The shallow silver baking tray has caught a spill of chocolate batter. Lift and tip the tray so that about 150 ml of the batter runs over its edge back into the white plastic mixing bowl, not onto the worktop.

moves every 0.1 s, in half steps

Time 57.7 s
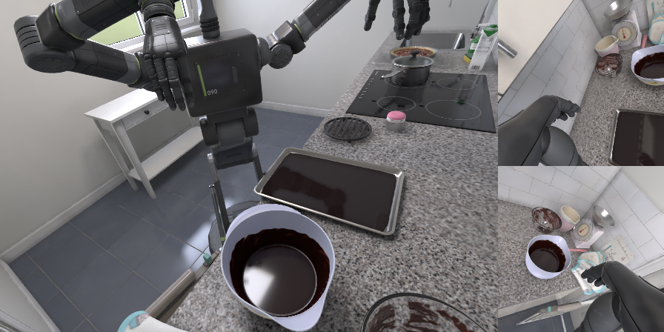C537 R462542378500600500521500402096t515488623i521606624m504606625r487607622l472604602e380515407 L570530401500600500479500598096t515512623i521394624m504394625r487393622l472396602e586509496

R497498501 L497498501r500501500
R505506503503502499500t500506501i500494501m500494500r500494500l500496502 L494506503500504500500t500494501i500506501m500506500r500506500l500504502
R516516504505508496500t500511501i500489501m500488500r500488500l500491504 L490520506497508501500t500489501i500511501m500512500r500512500l500509504
R529528505507512495500t500511501i500488501m500488500r500488500 L490536510496512500500t500488501i500512501m500512500r500512500
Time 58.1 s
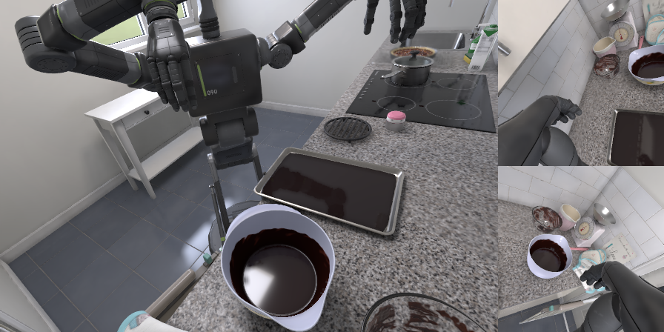C537 R464543378501600501519501402091t515494624i521599626m504600625r488600622l472600605e382515406 L569531402500600500481500598090t515506624i521401625m504400625r487400622l472400605e587510496

R537532507510512494500t500512500i500488500m500488500r500488500 L491546513496514500500t500487500i500512500m500512500r500512500
R543538505510512494500t500512500i500489500m500488500r500488500l501495503 L492552514496514500500t500488500i500511500m500512500r500512500l501506503
R546542507510514494500t500512500i500489500m500488500r500488500l501490503 L493558512497516501500t500488500i500511500m500512500r500512500l501510503
R549546507510514494500t500512500i500489500m500488500r500488500l501485503 L495564513495516502500t500488500i500511500m500512500r500512500l501515502
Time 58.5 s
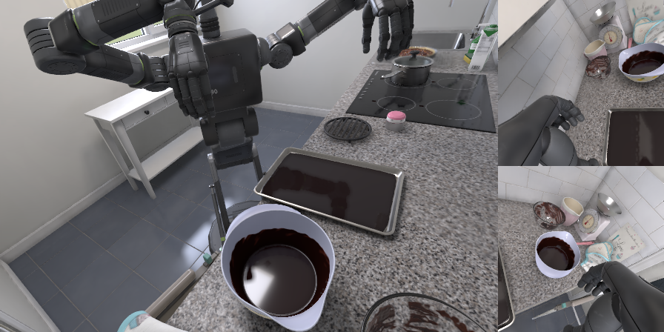C537 R473551379505600508510508401057t515510624i521582626m504583625r488583622l473588609e389516403 L568543404499600497492503600056t515489624i521418626m504417625r488417622l473412609e592518499

R552548506510516494500t500511500i500489500m500488500r500488500l500485501 L499568513495516502500t500489500i500511500m500512500r500512500l500514501
R554554505511516492500t500510500i500488500m500488500r500488500l500488500 L504574514495516502500t500490500i500512500m500512500r500512500l500511500
R559556505511516492500t500509500i500494500m500495500r500495500l500491500 L508576511496516500500t500491500i500506500m500505500r500505500l500505500
R559560505511514492500t500502500i500495500m500495500r500496500l500496500 L512582511497518501500t500498500i500505500m500505500r500504500l500504500
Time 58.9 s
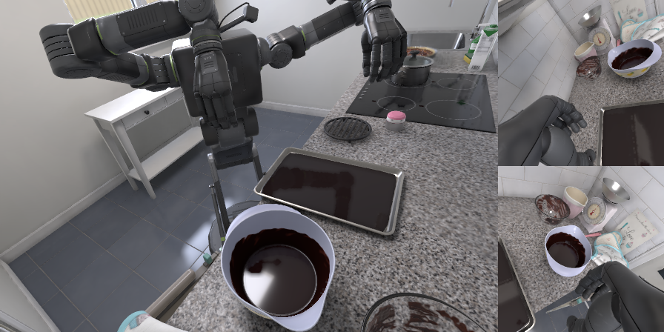C537 R485562381511598515500515401033t515522624i521571626m504571625r488571622l473573609e398519399 L569557406498600493502507600032t515477625i521429626m504429625r488429622l473425609e597532503

R562562504511516492500t500503500l500497500 L513582509496518500500t500497500l500504500
R561566502511516492500t500502499i500497499m500498499 L517584510496518500500t500498499i500504499
R564568501511516492500t501511498i500494499m500497499 L518584508495518502500t501490498i500506499m500503499
R560570499511516492500t500501500i500499500m500499500 L521586507495518502500t500498500i500501500m500501500
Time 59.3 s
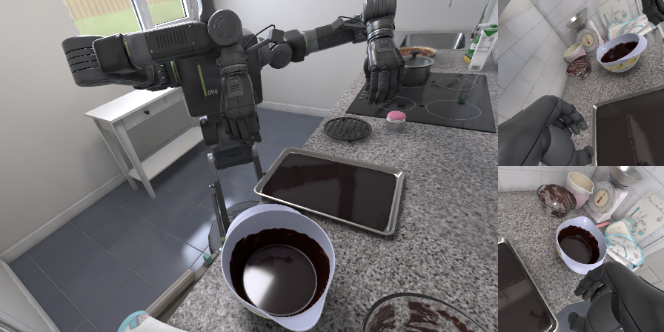C537 R497574381517596521491523403023t516528623i521565625m504567625r488569622l473571609e410525395 L573574408496599490514510599022t516471623i521435625m504433625r488431622l473429609e600548507

R558574498511516492500t500506499i500497499m500498500 L524588506495518502500t500501501i500498501m500499500
R555574496511516492500t499496501i500503500m500501500 L524586506496518500500
R551576494511516492500 L524584506496518500500i500498500m500499500e491570520
R548574492511516492500i500503501e550540496 L523580504496518500500
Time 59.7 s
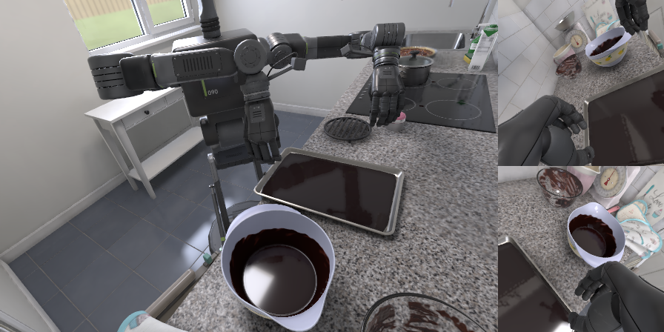C537 R508589380524594526482531407027t515526624i521568625m504568625r488569622l473571609e420534393 L578590408495599488526513596027t515474625i521432626m504432625r488431622l473429609e599564510

R542574491511516492500 L521578503496516500500
R536574488511516492500 L520576502496516500500
R530574487511516492500 L519574503496516500500
R525570484509516491500 L515570502495516502500
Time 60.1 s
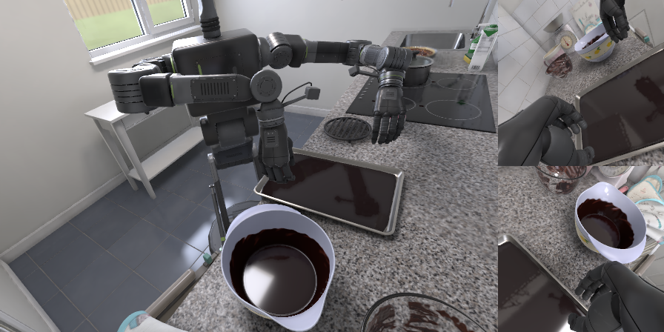C537 R516603378531590530474538411028t515525624i521568625m504568625r488569622l473571609e427542392 L582605409493599486536516592027t515474625i521432625m504432625r488431622l473429609e597572513

R519566483508514493500 L513566501495516502500
R511562483508514493500 L512560500494516499500
R505556482508514493500 L509554500496514500500
R500552484508514493500 L504550500496514500500
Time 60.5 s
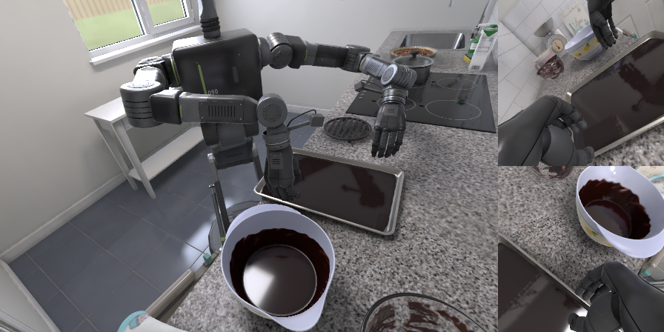C537 R519615374537587532468545417028t515525624i521568625m504568625r488569622l473571609e430551392 L584617408491598483545519587027t515474625i521432625m504432625r488431622l473429609e596577513

R498546483510512494500 L500544500496514500500
R497532489507510495500 L498530499496510500500e496516495
R497514494 L499514502
L499502502500502500500
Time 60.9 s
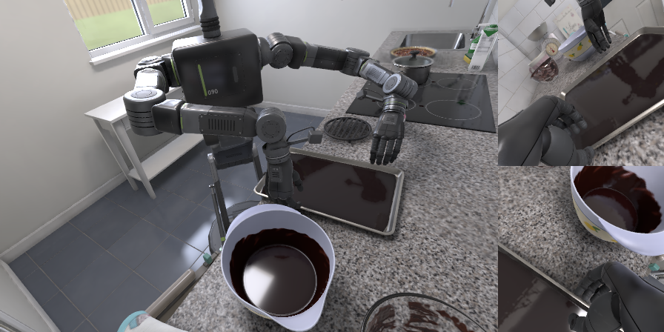C537 R519620372541584534465549420028t515525624i521568625m504568625r488569622l473571609e430556392 L584622408490598482550521584027t515474625i521432625m504432625r488431622l473429609e595580512

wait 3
R499498502
hold
R498496503 L496494503
hold
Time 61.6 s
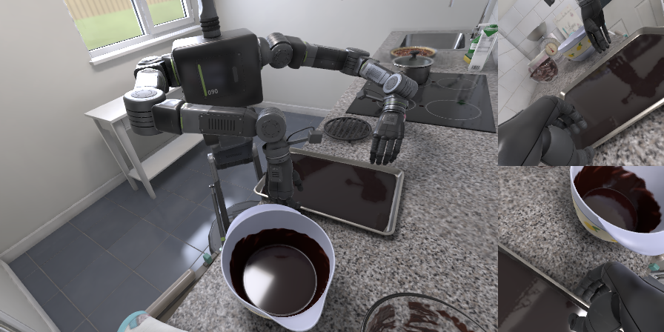C537 R519620373541585534465549420028t515525624i521568625m504568625r488569622l473571609e430556392 L584622408490598482550521584027t515474625i521432625m504432625r488431622l473429609e595580512

R496496503
hold
hold
R495506502 L495506502
R492514502 L492514502
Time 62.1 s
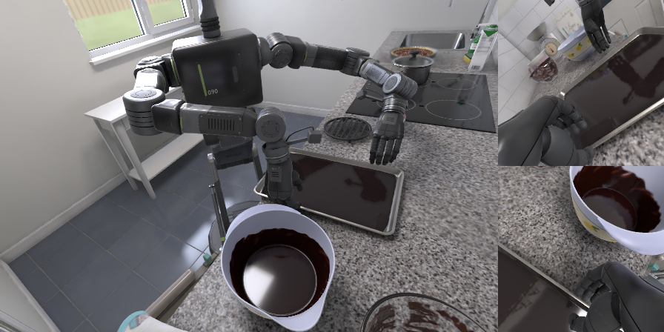C537 R518620373541585534465549420028t515525624i521568625m504568625r488569622l473571609e430556392 L584622408490598482550521584027t515474625i521432625m504432625r488431622l473429609e595580512

R488526505 L489524503
R490528506 L488528505
R490528506 L490528506
R491522504t500503500i500497500m500498501r500497500l500497500 L491522504t500496500i500503500m500503500r500503500l500502500
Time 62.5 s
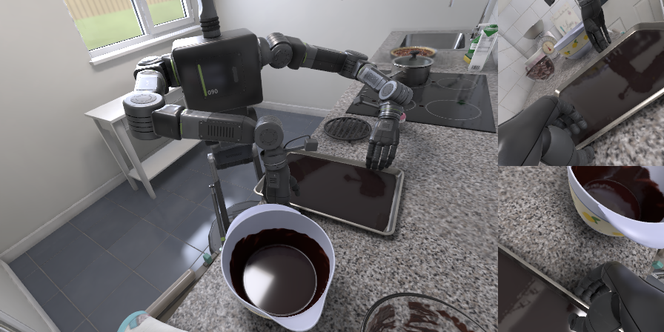C537 R517626373541585534465549420028t515525624i521568625m504568625r488569622l473571609e429558392 L583628409489598482550521584027t515474625i521432625m504432625r488431622l473429609e594582513

R493514505t500505500i500495500m500496501r500495500l500495500 L494514503t500494500i500505500m500505500r500505500l500505500
R495508504i500495500m500496500r500495500l500495500 L496506500i500505500m500505500r500505500
R500504504t500505500i500495500m500494500r500495500l500495500 Lt500495500i500505500m500505500r500505500l500505500
R502504505t500504500i500500499m500494500r500495500l500495500 L497504498t500495500i500505500m500505500r500505500l500505500
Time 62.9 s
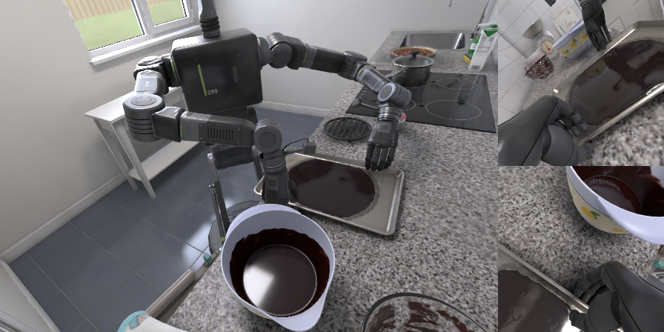C537 R516628374541585533464549420018t515531624i521564626m504563626r488563622l472565609e428560392 L582629409490598482550521584015t515468625i521438626m504438625r488437622l473435609e594583513

R502504508t500504500i500500499m500495500r500495500l500495500 Lt500495500i500505500m500505500r500505500l500505500
Rt500504500m500501499r500495500l500495500 L497506501t500499500m500502500r500506500l500506500
R501502507t500504500i500501500r500499500 Lt500491497i500503498m500501499l500505500
Rt501503499i500498500m500498500r500498499l500499500 Lt501482493i500507497m500502498
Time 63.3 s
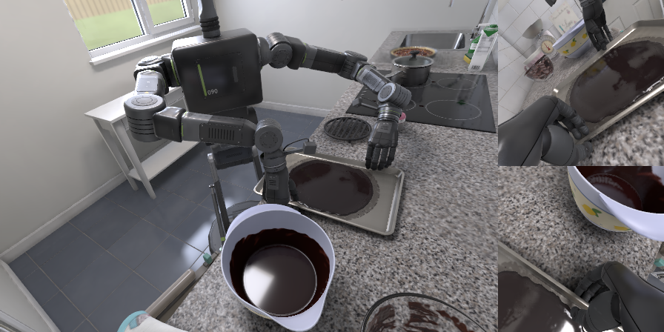C537 R516629375541585533464549420013t515535624i521566625m504561625r487559622l472559609e429560392 L582630409490598482550520584010t515467625i521442625m504441625r488443622l472441609e594583513

Rt501510496i500494498m500495499r500497499 Lt502478491i499509496m500504498
Rt502519492i499488497m500492498r500496499 Lt504471487i499512495m500506498r501505498
R501500503t503525488i499484495m500491497r501495498 Lt504473488i499513495m500505498
Lm500505498l500501500
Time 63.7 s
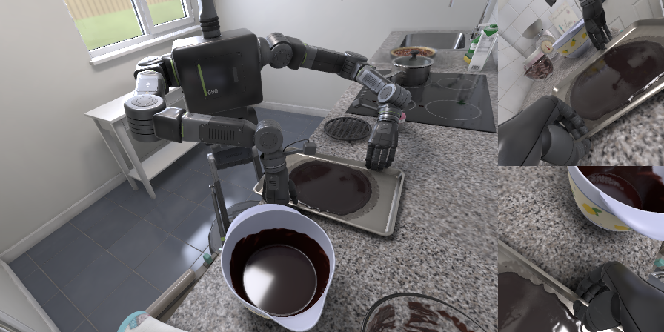C537 R516629375541585533464549420001t516544621i521563625m504558624r487557621l472559609e428560392 L582630409490598482550520584003t515462623i520444624m504443624r488444622l473442609e594584513

Ri500485495m501491497r501496499l500499500 Lt504473487
Rr500497499l500498500 Li500513494l500501500
R501492503t502520490i500484495 L496496500
R501484503r500496499 L496488500
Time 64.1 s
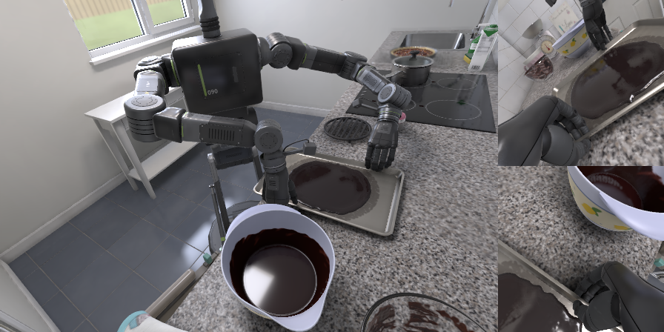C537 R516629375541585534464549420000t516544621i522562625m505557625r488556621l472558610e428560392 L582630409490598482550521584003t515462623i522445624m504443624r488444622l472443609e594584513

R500472504t502521489i499484494m500491496l501498499 L496476500
R498462508 L495464502
R495456513500502500500 L493456505500502500500
R492456518500504500500 L491456509500504500500
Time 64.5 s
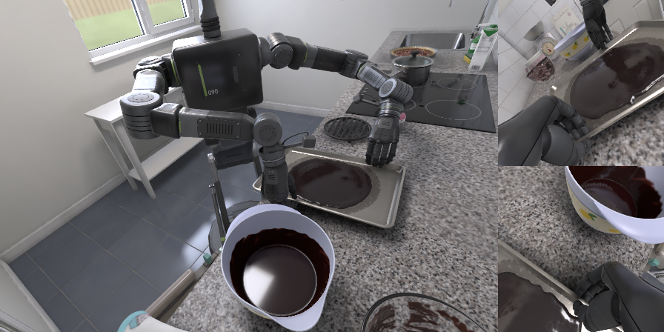C537 R516624376541585533464549421000t516544621i522561625m504557625r487557622l473557609e427557391 L582625409490598482551520584003t515463623i522445624m504444624r488444622l472443609e594582513

R491460520m500489495r501495498 L491460509500504500500
R490468522501504498500 L492466510
R493476517 L491474509500502500500
R496484511l499500500
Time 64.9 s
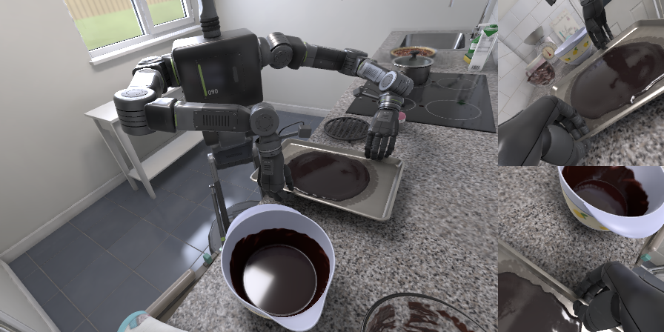C537 R514620379542585533462549421000t516544621i521561625m504557625r488556622l473557609e425554391 L581621411489598482552521583003t515463623i522445624m504444624r488444622l472443609e594581515

hold
hold
hold
R499470506498504499500 L497470496499502502500e508480493
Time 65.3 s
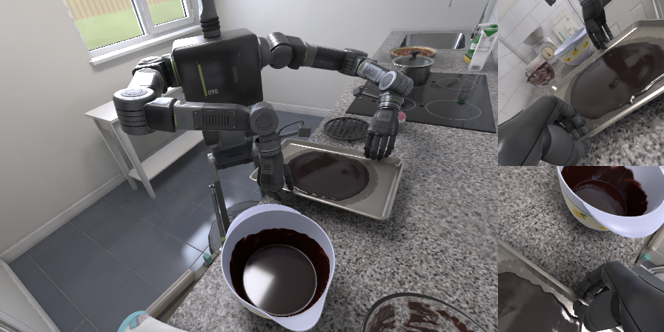C537 R514619379542585533462549422000t516544621i521561625m503557625r488556622l472557609e425554391 L581621411489598483553520582003t515463623i522445624m504444624r488444622l472443609e594581515

R495448509498506499500 L497448494500506500500e513470484
R491424511498510499500 L495424488500508500500e517458477
R487420511501510498500 L492420486500510500500e518448476
R486424508503510499500 L489424483502508501500e519438474
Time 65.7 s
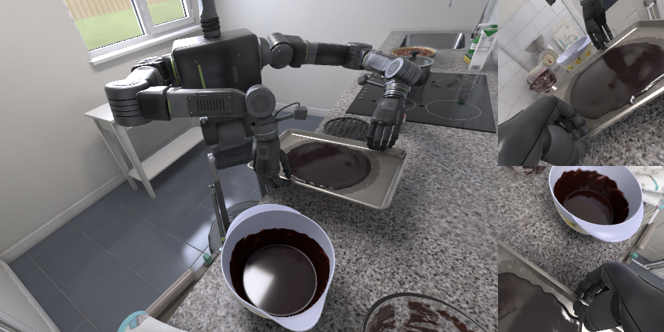C537 R513609380544585530458549423000t516544621i521561625m503557625r488556622l472557609e423548391 L581611409489598483557521580003t515463623i522445624m504444624r488444622l472443609e597574512

R484436505504508500500 L485436485503508502500
R485444503503506502500 L487442486503506502500e512450475
R485446506504506500500 L486444488503506502500e507474474
R480442503504508500500 L482442483505506503500e503518458
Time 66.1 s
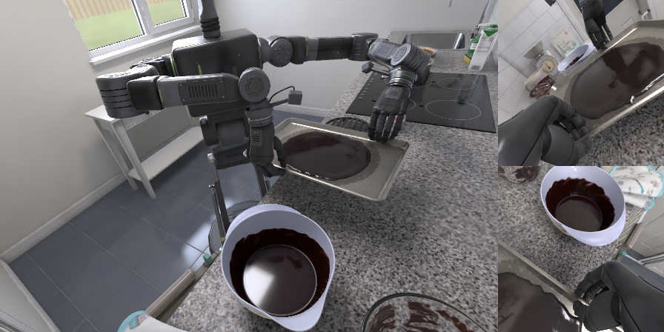C537 R509599381544584530454550427000t516544621i521561625m503557625r488556622l472557609e421543391 L579600406487598486561519577003t515463623i522445624m504444624r488444621l472443609e599565507

R470440500508508502500 L474440481507508504500e499546440
R465436497508508502500 L468436475509508505500
R453436494512510502500 L456434469511510504500
R433432488514514503500 L437430456516512504500
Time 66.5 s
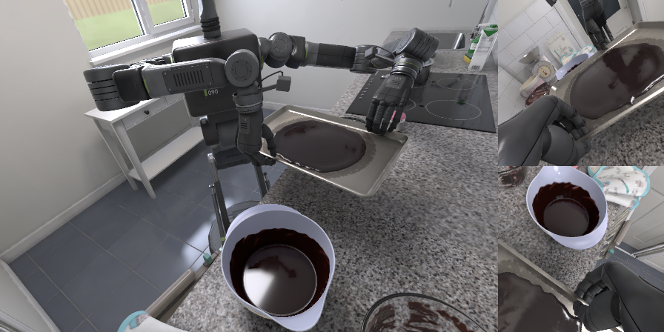C537 R502588380544583533449554433000t516544621i521561625m503557625r488556622l472557609e416539391 L574590401483598493565516574003t515463623i522445624m504444624r488444621l472443609e599573495

R411434483519516503500 L418430446519514503500
R400442479520514504500t503521490r500495498l501500500 L405440441521514503500
R398456478523514504500 L400452440521514503500
R400466479521514503500 L402464441520514504500
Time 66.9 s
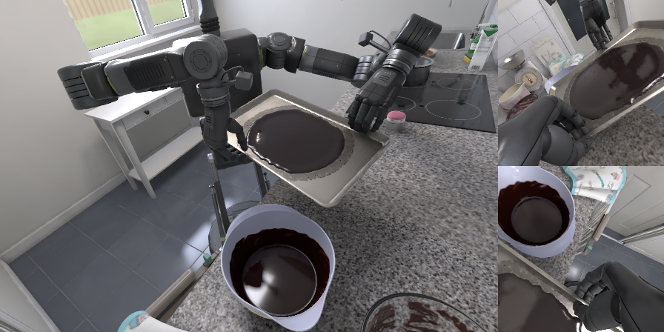C537 R484580375546580539441560446000t516544621i521561625m503557625r487556622l473558609e403536392 L557581390481598508571508570003t515463623i522445624m504444624r488444621l472443609e593577468

R408474481521514503500 L409470445520512504500
R416478483520512502500 L415476451519512503500t504472487i498512495m501505498
R425482486517510502500 L423480457517510502500
R433484488515508502500 L431482464513508501500
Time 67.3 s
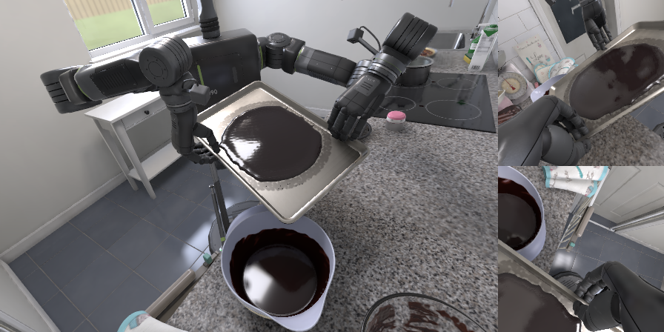C537 R470577372548576544437565457000t516544622i521561625m503557625r487556622l473558609e392537394 L544578382481596520576502565003t515463623i521445624m504444624r488444621l472443609e584575450

R451486489513506501500e478494506 L448482471513506501500
R475484491513504501500e498488503 L469482481513502501500
R494482490515502502500e518480501 L489482487515500502500
R504480489518500501500e533476498 L498480487517500502500e479468468
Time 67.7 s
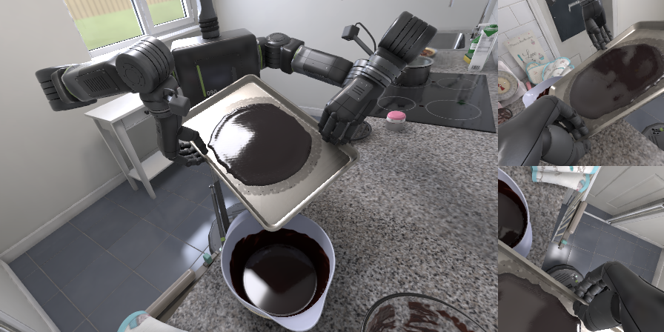C537 R464575370548571551435568466000t516544622i521561625m503557625r487556622l473558609e389536394 L538576378481593530578496563003t515463623i520445624m504444624r488444622l472443609e578572441

R504478484521500503500m501489495r501494497l499500500e540474497 L500478484521500503500e480454466
R503478481522500501500e548476497 L498476478524500502500e475442463
R503478479524500502500e552478497 L497474476524498502500e471444461
R503480479522500501500e557482497 L496474477522500501500e462446461
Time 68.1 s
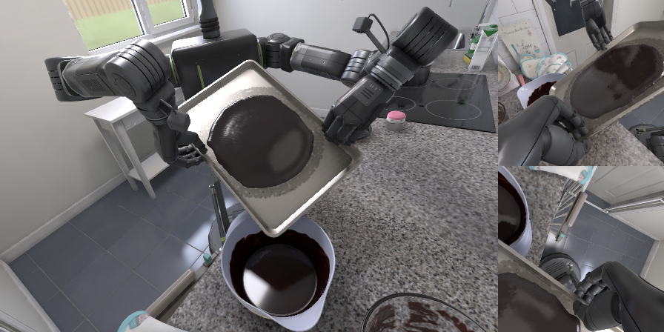C537 R464573366547565560435571475000t516544622i521561625m504557625r487556622l472558609e397532394 L538573374479588542578489562003t515463623i520445624m504444624r488444622l472443609e574563435

R502480480520500502500e558486498 L495478479520500502500e460450464
R502480483518500501500e554492498 L496480482518500501500e463456468
R501484489513500501500e548498497 L497484489e471466475
R502488497 L497486496507500499500
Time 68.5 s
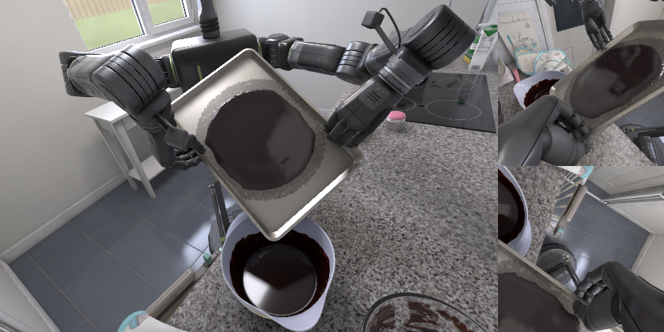C537 R465570362547557567434573484000t516544622i521561625m504557625r487556621l472558609e405530394 L539570370479583552578482560003t515463623i520445624m504444624r488444622l472443609e568556430

hold
hold
hold
hold
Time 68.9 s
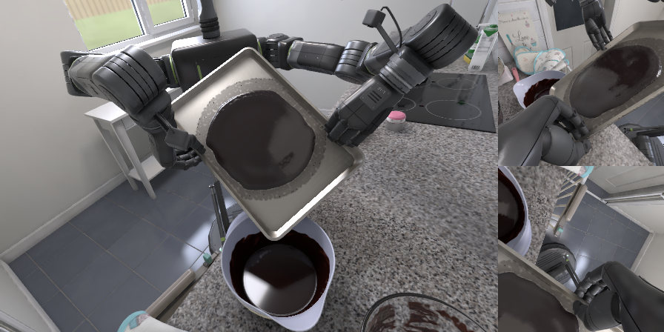C537 R465570363547557567434573484000t516544622i521561625m504557625r487556621l472558609e406530394 L539570370479582553578481560003t515463623i520445624m504444624r488444622l472443609e568555429

hold
hold
hold
hold
